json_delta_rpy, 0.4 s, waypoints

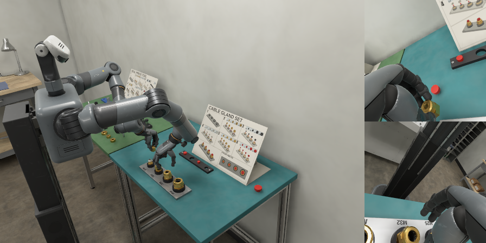R 445 -76 108, 1 1 -100, -93 36 -1, 50, tips 16 14 124, 27 80 125, 6 80 125, -13 40 67. L 445 120 113, 0 0 -100, -80 -60 0, 19, tips 17 -30 123, 25 -66 124, 6 -64 124, -14 -42 56. Base. Camera 68 -1247 959, 34 82 -45, 90 -42 -9

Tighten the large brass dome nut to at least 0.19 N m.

{"right": {"position": {"x": 1.4, "y": -0.2, "z": 1.0}, "rotation": {"roll": -0.3, "pitch": 0.0, "yaw": 39.2}, "grip": 0.51, "thumb": {"thumb_x": 0.0, "thumb_y": 0.3, "thumb_z": 0.0}, "index": {"index_x": -0.3, "index_y": 0.7, "index_z": 0.0}, "middle": {"middle_x": 0.0, "middle_y": 0.6, "middle_z": 0.0}, "ring": {"ring_x": -0.2, "ring_y": 0.0, "ring_z": 0.1}}, "left": {"position": {"x": -34.4, "y": -26.2, "z": -4.4}, "rotation": {"roll": 0.0, "pitch": 0.1, "yaw": -0.2}, "grip": 0.05, "thumb": {"thumb_x": 3.0, "thumb_y": -13.0, "thumb_z": -4.0}, "index": {"index_x": -1.0, "index_y": 7.9, "index_z": -2.1}, "middle": {"middle_x": 0.0, "middle_y": 7.8, "middle_z": -3.0}, "ring": {"ring_x": 0.1, "ring_y": 0.0, "ring_z": -0.1}}}
